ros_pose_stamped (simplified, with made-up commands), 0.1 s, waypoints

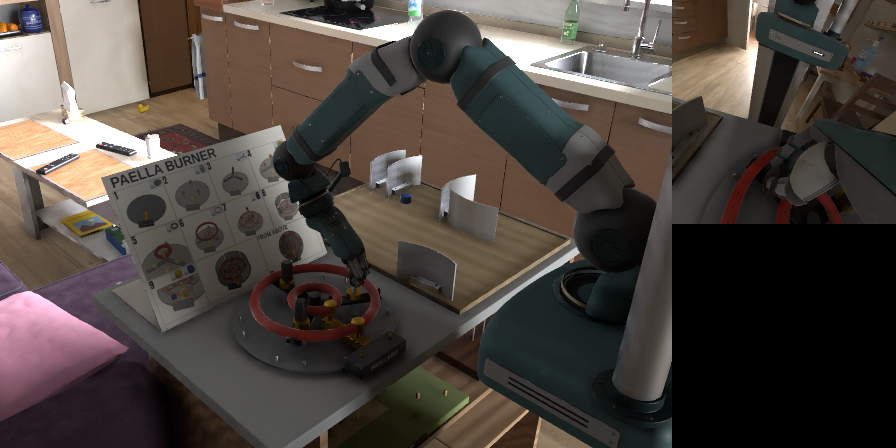R 490 57 102, 5 -34 -94, -95 27 -15, 13, tips 15 31 124, 24 58 125, 7 61 125. Base. Camera -238 819 751, 63 -62 -46, -70 -72 1
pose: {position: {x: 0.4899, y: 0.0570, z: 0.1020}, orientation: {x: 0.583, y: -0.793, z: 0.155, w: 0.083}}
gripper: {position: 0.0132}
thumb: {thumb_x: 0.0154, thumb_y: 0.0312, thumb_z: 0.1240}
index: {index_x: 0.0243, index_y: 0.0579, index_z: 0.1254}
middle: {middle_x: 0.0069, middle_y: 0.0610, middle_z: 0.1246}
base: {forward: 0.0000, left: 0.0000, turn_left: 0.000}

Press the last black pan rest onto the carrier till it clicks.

pose: {position: {x: 0.4899, y: 0.0570, z: 0.1080}, orientation: {x: 0.652, y: -0.749, z: 0.105, w: 0.058}}
gripper: {position: 0.0001}
thumb: {thumb_x: 0.0154, thumb_y: 0.0442, thumb_z: 0.1200}
index: {index_x: 0.0223, index_y: 0.0519, index_z: 0.1235}
middle: {middle_x: 0.0059, middle_y: 0.0540, middle_z: 0.1216}
base: {forward: 0.0000, left: 0.0000, turn_left: -0.001}
